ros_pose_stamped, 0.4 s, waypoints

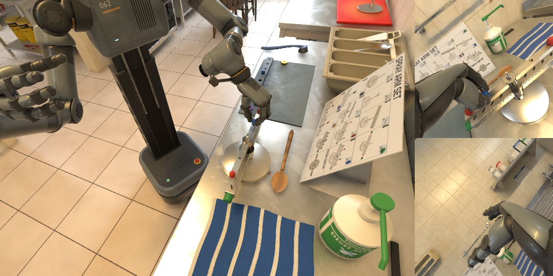R 546 -279 1349, 30 95 11, 93 -32 18, 96, tips 17 -13 122, 29 106 123, 6 107 125, -18 107 121. L 607 141 1003, 8 -7 -99, -93 -36 -5, 8, tips 17 -34 123, 25 -60 124, 6 -57 124, -14 -43 57. Base. Camera 955 -247 1529, -56 33 -76, 59 80 -9
right_pose: {position: {x: 0.5461, y: -0.2794, z: 1.3493}, orientation: {x: -0.498, y: -0.441, z: -0.641, w: 0.383}}
right_gripper: {position: 0.0960}
right_thumb: {thumb_x: 0.0168, thumb_y: -0.0127, thumb_z: 0.1219}
right_index: {index_x: 0.0291, index_y: 0.1060, index_z: 0.1235}
right_middle: {middle_x: 0.0056, middle_y: 0.1070, middle_z: 0.1246}
right_ring: {ring_x: -0.0180, ring_y: 0.1068, ring_z: 0.1211}
left_pose: {position: {x: 0.6067, y: 0.1411, z: 1.0027}, orientation: {x: 0.824, y: -0.564, z: 0.052, w: 0.005}}
left_gripper: {position: 0.0079}
left_thumb: {thumb_x: 0.0174, thumb_y: -0.0343, thumb_z: 0.1233}
left_index: {index_x: 0.0247, index_y: -0.0603, index_z: 0.1241}
left_middle: {middle_x: 0.0056, middle_y: -0.0570, middle_z: 0.1243}
left_ring: {ring_x: -0.0136, ring_y: -0.0429, ring_z: 0.0567}
base: {forward: 0.0000, left: 0.0000, turn_left: 0.000}

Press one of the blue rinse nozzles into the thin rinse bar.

right_pose: {position: {x: 0.5466, y: -0.2797, z: 1.3491}, orientation: {x: -0.498, y: -0.441, z: -0.641, w: 0.383}}
left_pose: {position: {x: 0.6051, y: 0.1442, z: 1.0012}, orientation: {x: 0.824, y: -0.564, z: 0.051, w: 0.005}}
left_gripper: {position: 0.0000}
left_thumb: {thumb_x: 0.0180, thumb_y: -0.0467, thumb_z: 0.1195}
left_index: {index_x: 0.0237, index_y: -0.0534, index_z: 0.1219}
left_middle: {middle_x: 0.0056, middle_y: -0.0510, middle_z: 0.1217}
left_ring: {ring_x: -0.0134, ring_y: -0.0426, ring_z: 0.0566}
base: {forward: 0.0000, left: 0.0001, turn_left: 0.000}
